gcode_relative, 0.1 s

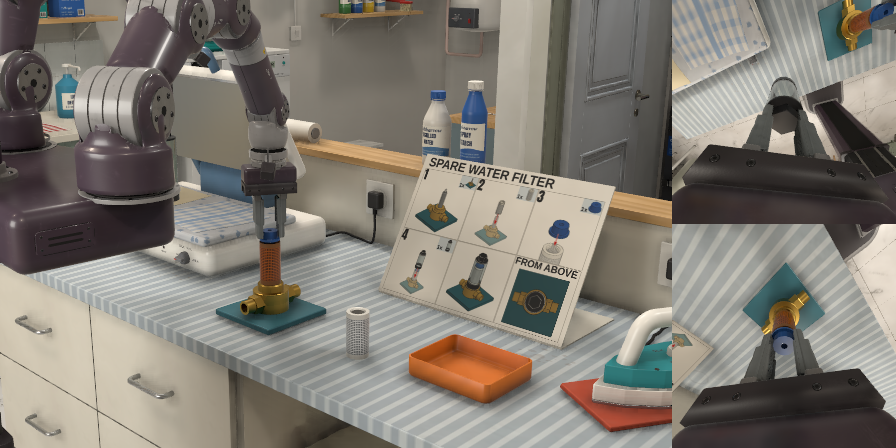R 475 66 170, 0 0 -100, -90 45 0, 28. L 394 303 335, 0 0 -100, -46 -89 0, 32. Base. Camera -488 -1241 641, 63 73 -27, 76 -65 0

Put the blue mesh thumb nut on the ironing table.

T1 G91 G1 X-0.1 Y-0.1 Z0.6 A0.2 B-0.2 C12.0 S0.0
T2 G91 G1 X0.0 Y0.0 Z0.0 A0.0 B0.0 C0.0 S0.0
